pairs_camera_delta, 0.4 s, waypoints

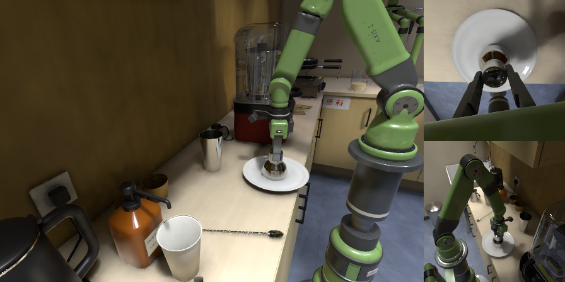R 212 50 749, 6 90 43, 19 -43 88, 45. Camera 462, -6 -90 -43

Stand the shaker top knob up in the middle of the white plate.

position x=+0 y=+2 z=+1 rotation rx=+0.0 ry=-0.1 rz=+0.0 grip=+23
